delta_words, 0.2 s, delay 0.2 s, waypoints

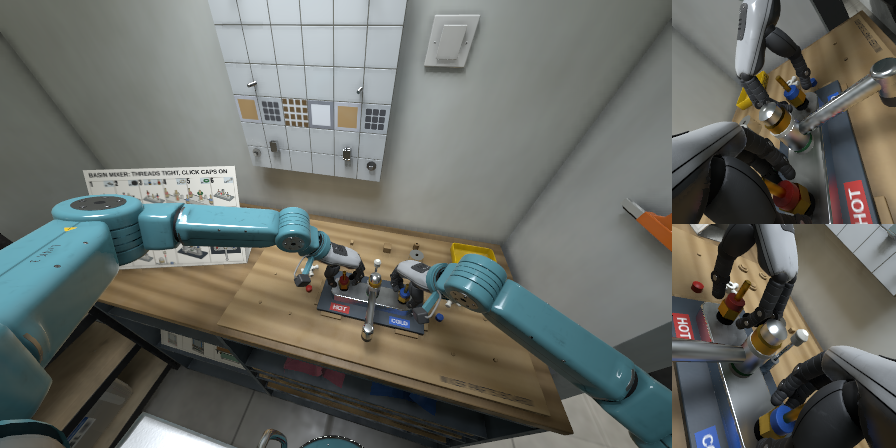R 167 497 289, 1 100 0, -33 1 94, 33, tips 15 23 124, 24 70 125, 7 70 125. L 20 497 327, -1 100 0, -96 -1 -27, 35, tips 15 -22 124, 24 -74 125, 6 -71 125. Base. Camera 578, 0 67 74, 100 0 0

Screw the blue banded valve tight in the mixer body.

R up 1 away 1 ccw 43 close 1t500499500i500501500m500500500 L right 2 ccw 42 tipright 1 close 2t500501500i500503500m501500501 B499500500
